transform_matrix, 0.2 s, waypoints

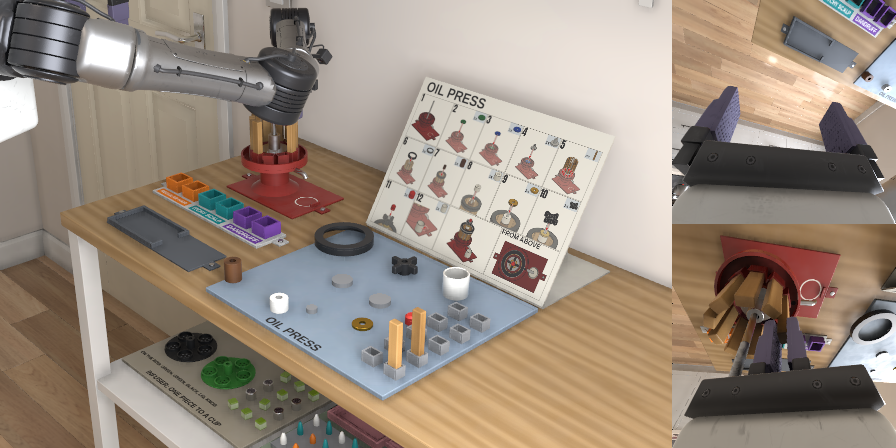R 635 -275 174, 1 1 -100, -4 -100 -1, 11. L 378 -30 387, 0 0 -100, -12 -99 0, 94. Base. Camera -989 -1202 837, 80 41 -44, 46 -89 1
right matrix: 0.999 -0.039 0.005 0.635 -0.039 -0.999 0.006 -0.275 0.005 -0.006 -1.000 0.174; gripper: 0.011
left matrix: 0.993 -0.119 0.002 0.378 -0.119 -0.993 0.004 -0.030 0.002 -0.004 -1.000 0.387; gripper: 0.094
base: 0.000 0.000 0.000

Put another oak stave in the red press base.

right matrix: 0.999 -0.039 0.005 0.635 -0.039 -0.999 0.006 -0.275 0.004 -0.006 -1.000 0.174; gripper: 0.026
